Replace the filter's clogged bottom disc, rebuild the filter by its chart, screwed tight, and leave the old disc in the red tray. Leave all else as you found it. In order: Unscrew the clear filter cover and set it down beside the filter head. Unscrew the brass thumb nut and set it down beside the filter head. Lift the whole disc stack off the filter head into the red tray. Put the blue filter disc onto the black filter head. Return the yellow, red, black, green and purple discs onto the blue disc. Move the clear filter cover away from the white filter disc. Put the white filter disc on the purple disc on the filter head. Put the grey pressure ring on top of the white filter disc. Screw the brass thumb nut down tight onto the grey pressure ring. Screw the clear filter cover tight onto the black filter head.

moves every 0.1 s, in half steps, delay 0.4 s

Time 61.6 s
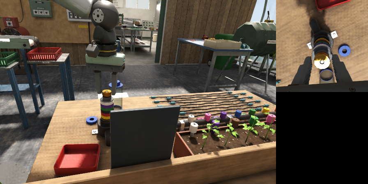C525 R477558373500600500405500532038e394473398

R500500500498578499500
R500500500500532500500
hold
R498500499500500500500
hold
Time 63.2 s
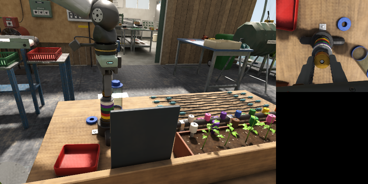C525 R477557373500600500457500590028e395475403

R500500500500392500500
R500500500499392502500
R500500500499392502500
R500500500500392500500
R500500500499392502500
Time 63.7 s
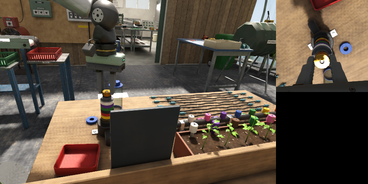C525 R477557373500600500400500501028e393472396

R500500500499392502500
R500500500499392502500
R500500500499390502500
R500500500499390502500
R500500500499392502500
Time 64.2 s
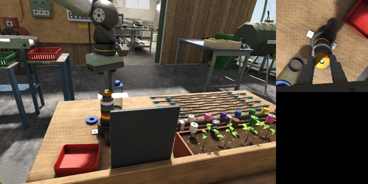C525 R477557373501600500447500415028e392470389

R500500500500392500500
R500500500500392500500
R500500500500392500500
R500500500500392500500
R500500500498392499500
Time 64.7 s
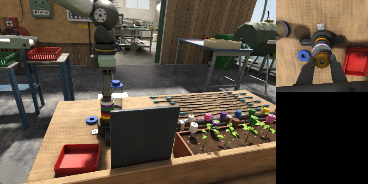C525 R477557373500600500545500411028e391470383

R500500500498392499500
R500498500500392500500
R500494500500392500500
R500494500500424500500
R500496500500468500500
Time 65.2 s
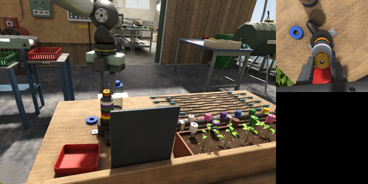C525 R477557373500600500600500492028e390471376

hold
hold
R496486499500504500500
R488472498500510500500
R468478495500526500500
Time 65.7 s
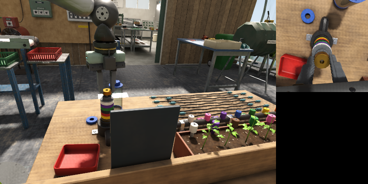C525 R477556373500600500589500546028e390472373

R450494492500542500500
R440514491500556500500
R438530492499562502500
R444548492499566502500
R450560492500566500500
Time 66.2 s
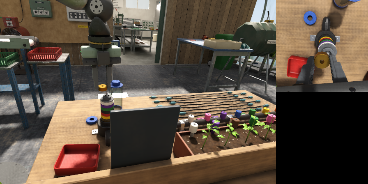C525 R470553372501600500596499528028e385464373

R454568493500566500500
R456568493500566500500
R456570493500566500500
R459570492500566500500
R466572494500566500500
